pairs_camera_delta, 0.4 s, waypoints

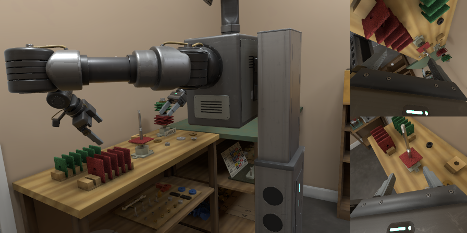R -46 -19 1328, -62 74 -25, -50 -13 85, 74. L -287 52 1028, 42 60 68, -22 -67 71, 110. Base. Camera 418, -6 -98 -19

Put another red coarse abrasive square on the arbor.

R: position x=+0 y=+0 z=+0 rotation rx=+0.1 ry=+0.1 rz=+0.1 | L: position x=-27 y=+59 z=-59 rotation rx=-20.6 ry=-26.4 rz=-27.0 | base forward=+0 left=+0 turn_left=+0.0
